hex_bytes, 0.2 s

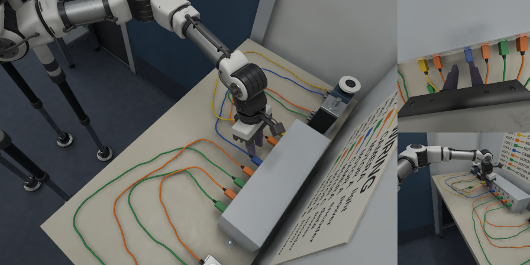R 191 671 351, 26 94 -22, -64 0 -77, 26. Camera 751, 4 86 50, 100 -5 0

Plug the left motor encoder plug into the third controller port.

6F26267AC8148017B7C3E
